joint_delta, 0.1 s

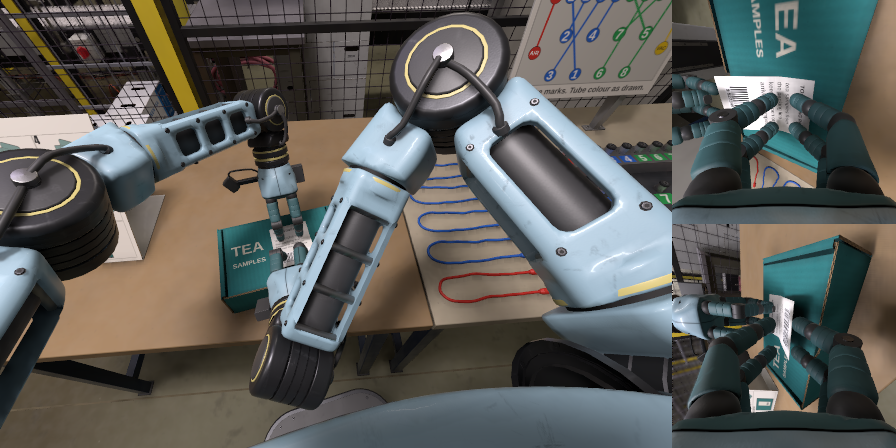R joints 105 -5 -122 131 -131 103 140, 365 -19 121, 82 -12 -55, -57 -8 -82, 16, tips 19 -16 131, 19 16 131, -19 16 131, -19 -16 131. L joints 92 -6 -112 45 -53 94 47, 458 -21 96, -45 0 -89, 89 0 -45, 11, tips 18 13 131, 19 -14 131, -19 -14 131, -19 13 131. Torso joints 674. Base. Camera 119 -20 565, 56 -16 -81, -28 -96 0

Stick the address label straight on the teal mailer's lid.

R502504501499500496496499t500500500i500499500m500500500r500500500 L487496495488497496492519t500518504i500500500m500500500r500518504 T499 B500500500
